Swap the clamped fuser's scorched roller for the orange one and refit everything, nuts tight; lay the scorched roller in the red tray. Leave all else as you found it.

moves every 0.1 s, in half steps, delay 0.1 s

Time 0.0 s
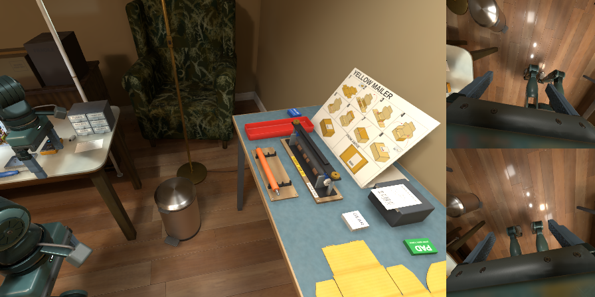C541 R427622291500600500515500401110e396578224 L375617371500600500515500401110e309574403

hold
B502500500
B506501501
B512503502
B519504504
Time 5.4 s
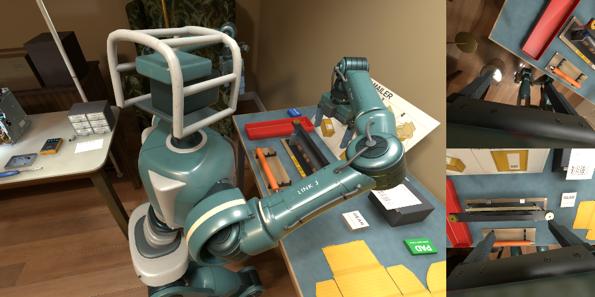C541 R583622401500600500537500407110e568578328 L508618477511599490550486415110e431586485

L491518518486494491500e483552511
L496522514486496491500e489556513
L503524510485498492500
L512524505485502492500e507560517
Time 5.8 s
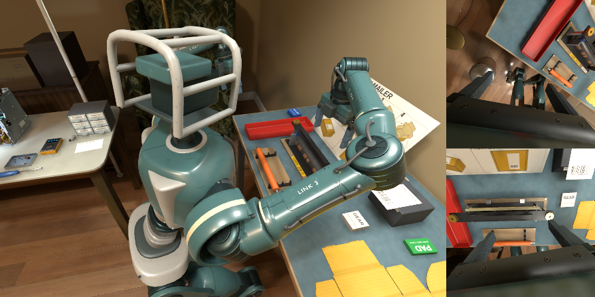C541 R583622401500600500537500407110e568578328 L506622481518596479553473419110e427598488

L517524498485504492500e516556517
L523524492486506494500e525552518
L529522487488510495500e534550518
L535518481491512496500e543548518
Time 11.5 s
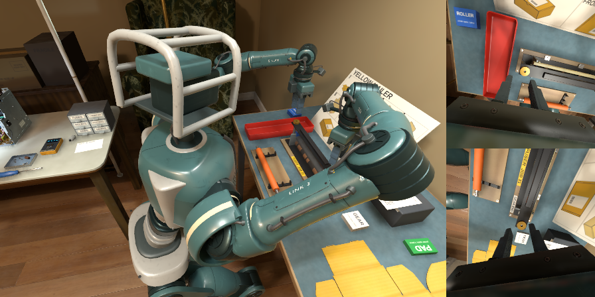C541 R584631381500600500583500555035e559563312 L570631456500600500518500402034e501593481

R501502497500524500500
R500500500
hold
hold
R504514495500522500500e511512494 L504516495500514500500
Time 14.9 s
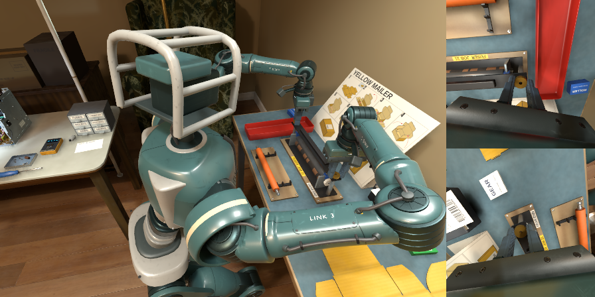C541 R587645379500600500401500489025e573586305 L572644453501600501501499600024e502590480

R501500502500384500500 L500498500499386498500
R501500502501384502500 L501498497499386498500e496480493
R501500502501384502500 L501498497497386499500
R500500500500384500500e504514500 L501498497497386499500
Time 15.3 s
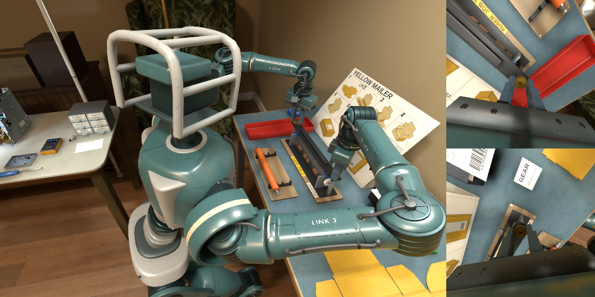C541 R587645379500600500445500416025e575590305 L572644453500600501425499566024e501587478

R500500500500384500500 L501498497499386498500
R500500500500384500500 L501498497499384498500
R500500500500386500500e504512500 L501498497499386498500e497478490
R500500500500386500500 L501498497499386498500
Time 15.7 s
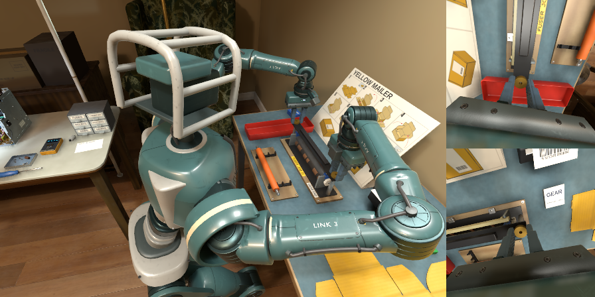C541 R587645379500600500529500404025e576594305 L572644453500600501401500485024e501584477

R500500500500392500500 L501498497499394498500
R499500498500432500500 L501498497499434498500
R499500498500476500500 L502498499499476498500
hold
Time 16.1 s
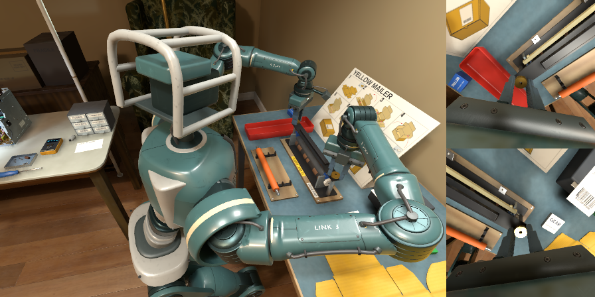C541 R587645379500600500585500448025e577597305 L572644453500600501436501423024e501580475

hold
R499500498500550500510e496488497 L501500497499550498510
R499500498500600500508 L501500497500600500509
R500500500500618500500 L500500500500620500500
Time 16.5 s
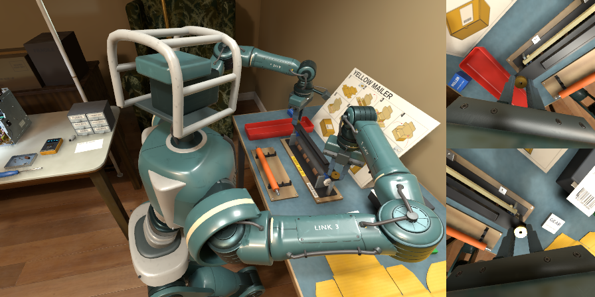C541 R587645379500600500577500437026e577596305 L572644453500600501426501433027e501581475

R500500500501620502500 L501500502500620500500e500516509
R500500500500620500500e493480499 L501500502502618499500
R500500500500620500500 L500500500502620499500
R500500500500620500500 L498502501503620501500
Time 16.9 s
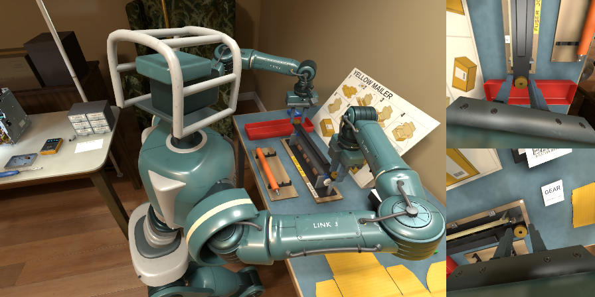C541 R587645379500600500499500400033e576593305 L573644453501600501401501516033e501585477

R500500500500618500500 L498502501503618501500
R500500500500618500500e492478502 L500500500500618500500e501512506
R500500500500620500500 L500500500500620500500
R501498502500620500500 L500500500501620502500
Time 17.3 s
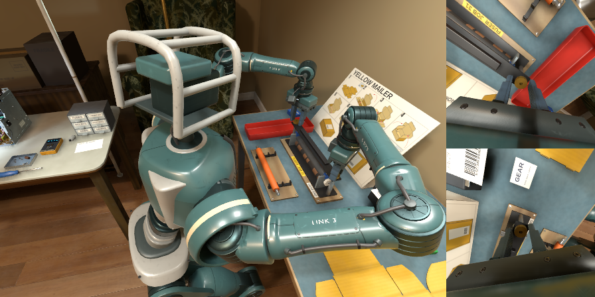C541 R587645379500600500421500439033e574589305 L572644453501600501451500587033e501589479

R498500501500618500500 L500500500503620501500
R500500500500618500500e489476501 L500500500500618500500
R500500500500620500500 L500500500500618500500
R501498502500620500500 L500500500500618500500e501506502
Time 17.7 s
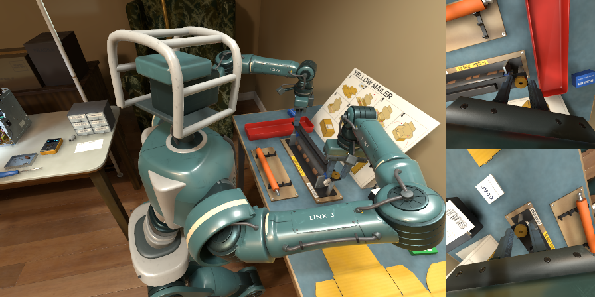C541 R587645379500600500406500535033e572583306 L572644453500600501548499587033e502593480

R500500500500618500500 L500500500502620499500
R500500500500618500500 L500500500502620499500
R500500500500618500500e486472507 L500502500501620502500
R500500500500620500500 L500500500501618502500
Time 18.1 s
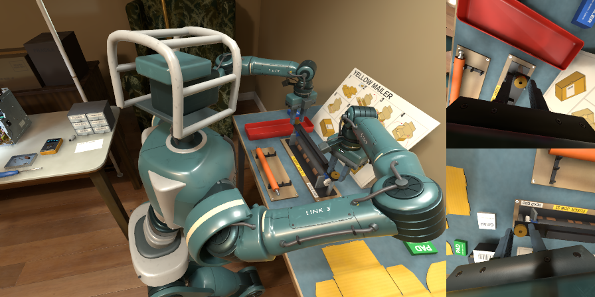C541 R587645379500600500459500591033e570580306 L572644453501600501596499527033e502595481

R500500500500620500500 L500500500502618499500
R500500500500618500500 L500500500500618500500
R498500501500618500500 L500500500501620502500e502502499
R498500501500618500500e479468516 L500500500503620501500
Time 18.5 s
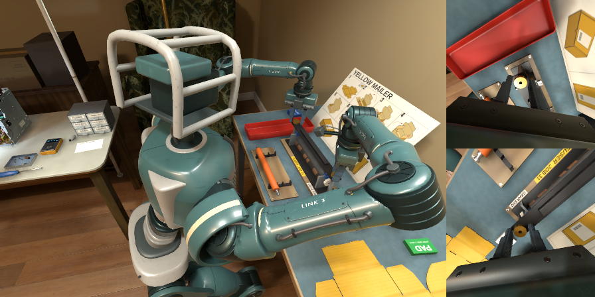C541 R587645379500600501546499589033e567574308 L572644453501600500581500442033e503598481

R500498500500602500487 L500500500502602499487
R500498500500520500500 L500500500500518500500
R500500500500430500500 L500500500498430501500
R502502499500388500500 L500500500498390501500
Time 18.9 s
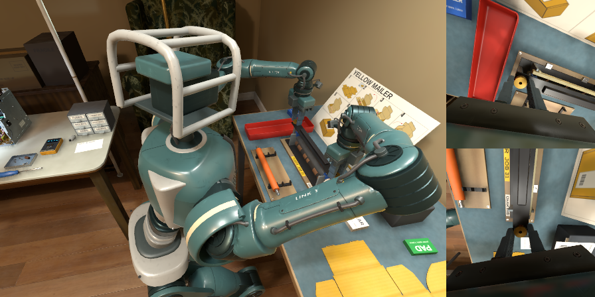C541 R586645379500600500587500549026e564570310 L572644453501600501536501407025e503598481

R502502499500380500500 L500500500500382500500
R504502498500380500500e516526492 L500500500500380500500e496486497
R504502500500380500500 L500500500499380498500
R504502500499378498500 L500500500499380498500
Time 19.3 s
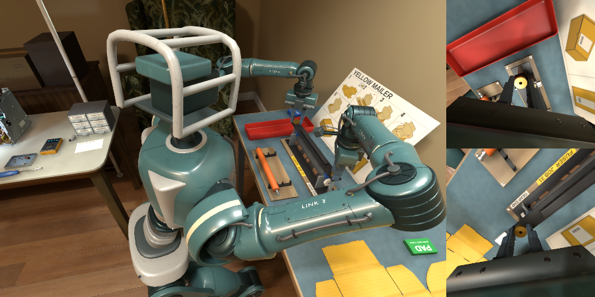C541 R586645379500600500520500598025e568576307 L572644453500600501594500466025e503596481

R504502500501378497500 L500500500497382499500
R503502501502380499500e512524493 L500500500497382499500e498486496
R504502503502380499500 L500500500500380500500
R504502503500378500500 L500500500500380500500
